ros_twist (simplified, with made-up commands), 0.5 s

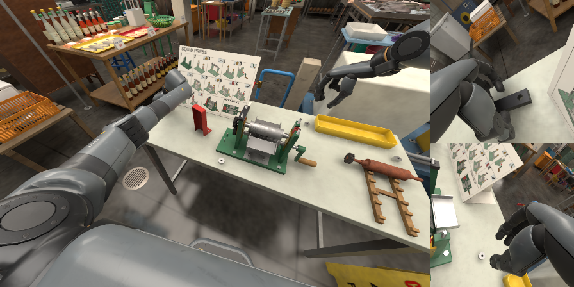R 612 -231 1040, 0 0 -100, 82 58 0, 26, tips 17 26 124, 25 68 125, 6 68 124, -13 40 66. L 703 456 812, -1 3 -100, 0 -100 -3, 20, tips 17 -21 108, 26 -71 109, 6 -44 75, -13 -40 67. Base. Head 14 50. Camera 125 19 1310, 62 16 -77, 25 -97 0

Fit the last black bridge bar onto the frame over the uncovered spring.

right_twist: {linear: {x: 0.000, y: 0.000, z: 0.000}, angular: {x: 0.00, y: 0.00, z: 0.00}}
right_gripper: {position: 0.026}
right_thumb: {thumb_x: 0.000, thumb_y: 0.000, thumb_z: 0.000}
right_index: {index_x: 0.000, index_y: 0.000, index_z: 0.000}
right_middle: {middle_x: 0.000, middle_y: 0.000, middle_z: 0.000}
right_ring: {ring_x: 0.000, ring_y: 0.000, ring_z: 0.000}
left_twist: {linear: {x: 0.000, y: 0.001, z: -0.022}, angular: {x: 0.00, y: 0.00, z: 0.00}}
left_gripper: {position: 0.017}
left_thumb: {thumb_x: 0.000, thumb_y: -0.006, thumb_z: 0.000}
left_index: {index_x: 0.000, index_y: 0.006, index_z: 0.000}
left_middle: {middle_x: 0.000, middle_y: 0.000, middle_z: 0.000}
left_ring: {ring_x: 0.000, ring_y: 0.000, ring_z: 0.000}
cmd_vel: {linear: {x: 0.000, y: 0.000}, angular: {z: 0.000}}
head: {pan: 0.00, tilt: 0.00}
